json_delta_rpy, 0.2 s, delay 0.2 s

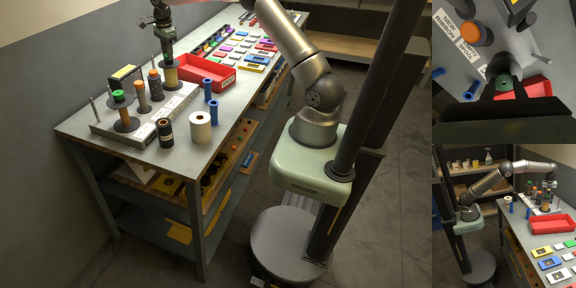R 686 -111 1048, 0 0 -100, 88 -48 0, 36. Base. Camera 21 812 1546, 32 -67 -67, -91 -42 -1

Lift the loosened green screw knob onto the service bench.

{"arm": {"position": {"x": -0.5, "y": 0.0, "z": 0.9}, "rotation": {"roll": -0.2, "pitch": -0.2, "yaw": 2.4}, "grip": 0.24}}
